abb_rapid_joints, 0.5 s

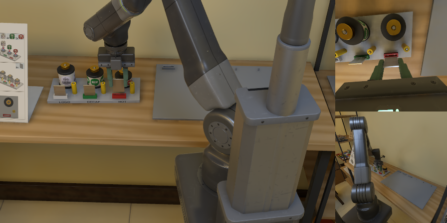R joints -40 42 89 0 48 46, 479 264 74, 1 0 -100, -11 -99 0, 35. Torso joints 442. Base. Camera -807 298 975, 77 -12 -62, -14 -99 1
MoveAbsJ [-39.9,42.2,89.4,-0.4,47.9,46.3], vmax, fine, tool0;
g_MoveTo 35.0;
Set_torso [442.1];
Set_base [0.0,0.0,0.0];

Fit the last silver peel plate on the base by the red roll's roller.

MoveAbsJ [-39.9,44.8,90.2,-0.7,44.5,47.1], vmax, fine, tool0;
g_MoveTo 25.4;
Set_base [0.0,-0.1,0.0];
